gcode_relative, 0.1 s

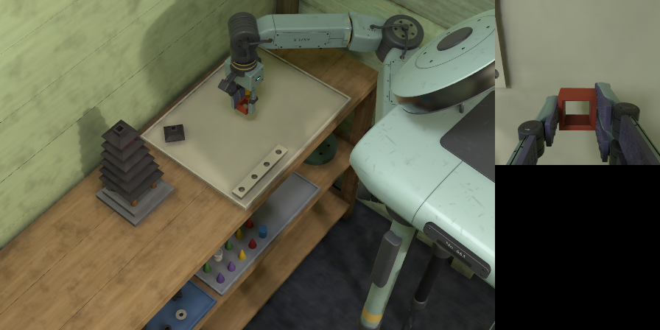R 681 -31 865, 0 0 -100, 99 10 0, 31. Base. Camera -179 793 2247, 42 -41 -81, -70 -71 -1

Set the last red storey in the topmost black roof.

G91 G1 X2.8 Y19.8 Z13.2 A0.0 B0.0 C0.0 S21.7
